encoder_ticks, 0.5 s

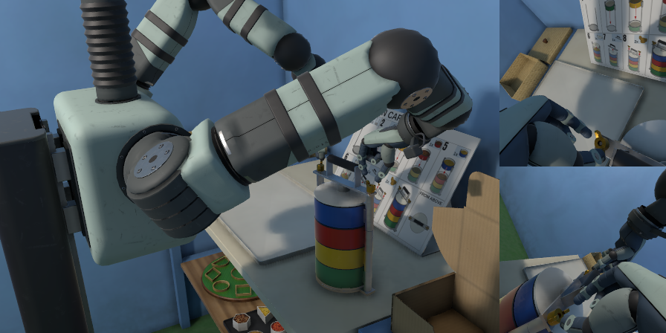R joints 123 25 36 83 -15 -59 -92, 500 -54 273, -3 25 -97, -33 91 24, 9, tips 13 24 105, 13 54 105, 5 37 62, -8 34 56. L joints 143 -2 44 103 61 -32 72, 476 93 273, 3 -24 -97, -32 -92 22, 9, tips 13 -24 104, 13 -54 106, 6 -36 63, -8 -34 55. Torso joints 777. Base. Camera -81 -778 654, 38 85 -36, 90 -43 -6
3443,2328,2456,2997,1882,1380,998,9,13,24,105,13,54,105,5,37,62,-8,34,56,3678,2020,2544,3224,2737,1685,2864,9,13,-24,104,13,-54,106,6,-36,63,-8,-34,55,777,0,0,2048

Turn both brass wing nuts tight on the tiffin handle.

3383,2253,2439,2874,1801,1217,872,8,13,25,105,12,54,105,5,37,62,-8,33,56,3604,1975,2523,3095,2805,1540,2966,8,13,-24,104,13,-54,106,6,-36,63,-8,-34,56,777,0,0,2048
